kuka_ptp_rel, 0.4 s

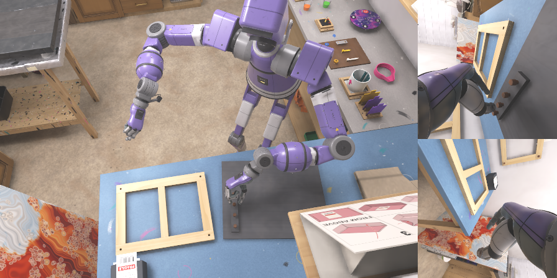R joints 68 77 -51 112 37 -45 -6, 560 -395 167, 46 -54 -70, 76 65 0, 32, tips 14 14 125, 15 79 126, 7 44 74, -10 40 66. L joints 71 48 -64 112 22 -53 -5, 570 149 81, 58 34 -74, -50 86 0, 12, tips 15 -28 124, 15 -66 125, 7 -43 74, -10 -40 66. Torso joints 444. Base. Camera 914 285 1230, -41 -29 -87, -52 86 -4

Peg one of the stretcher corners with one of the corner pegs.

R: PTP_REL {A1 0.13, A2 -0.07, A3 -0.04, A4 -0.17, A5 0.44, A6 0.01, A7 -0.24}
R: GRIP(32.5)
L: PTP_REL {A1 -2.25, A2 -1.08, A3 -0.33, A4 -2.01, A5 -2.54, A6 2.04, A7 0.73}
L: GRIP(12.0)
